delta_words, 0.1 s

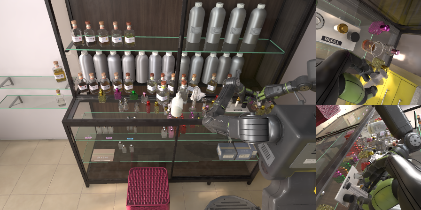R 663 723 956, -1 87 50, -100 -1 -1, 40, tips 15 19 124, 24 74 125, 6 74 125, -10 40 66, -21 39 59. L 654 752 1019, 96 15 -24, 1 -87 -50, 15, tips 15 -31 124, 24 -60 126, 7 -60 125, -10 -42 56, -22 -41 51. Base. Camera 913, 2 64 77, 100 -3 0

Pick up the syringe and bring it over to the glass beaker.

R right 8 up 9 away 20 cw 6 tipleft 2 open 1t500499500i500501500m500500500r500500499l501500500 L left 1 up 1 away 2 tipaway 2 ccw 1 close 14t503477492i498512496m499511495r499500501l500500500 B500500500
